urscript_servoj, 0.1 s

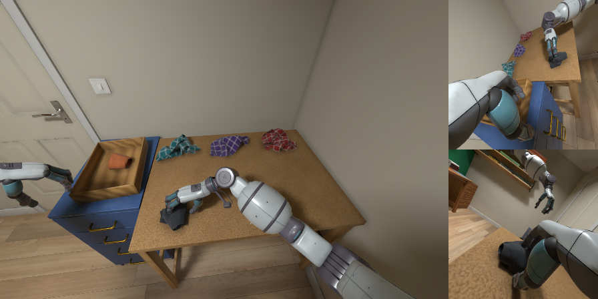R joints 42 21 -44 97 82 -61 -57, 553 134 840, -2 43 -90, -5 90 43, 71, tips 22 12 153, 30 104 155, 6 104 155. L joints 23 88 -18 98 116 -55 -55, 564 561 1002, -1 2 -100, -63 78 2, 74, tips 21 -11 153, 30 -105 155, 6 -105 155. Torso joints 524. Base. Head -6 41. Camera 166 -9 1506, 75 -8 -66, -10 -99 0
servoj([0.7348, 0.3665, -0.7705, 1.6998, 1.4364, -1.0587, -0.9990]) # right
rq_move(102) # right
set_thumb([0.022, 0.012, 0.153]) # right
set_index([0.030, 0.104, 0.155]) # right
set_middle([0.006, 0.104, 0.155]) # right
servoj([0.3981, 1.5376, -0.3082, 1.7058, 2.0178, -0.9512, -0.9544]) # left
rq_move(96) # left
set_thumb([0.021, -0.011, 0.153]) # left
set_index([0.030, -0.105, 0.155]) # left
set_middle([0.006, -0.105, 0.155]) # left
set_torso([0.524])
set_base([0.000, 0.000, 0.0000])
set_head([-0.1009, 0.7203])

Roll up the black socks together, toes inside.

servoj([0.7303, 0.3616, -0.7714, 1.6907, 1.4404, -1.0537, -1.0125]) # right
rq_move(137) # right
set_thumb([0.022, 0.027, 0.152]) # right
set_index([0.030, 0.094, 0.154]) # right
set_middle([0.006, 0.099, 0.154]) # right
servoj([0.3998, 1.5357, -0.3072, 1.7036, 2.0171, -0.9539, -0.9551]) # left
rq_move(95) # left
set_base([0.000, 0.000, 0.0003])
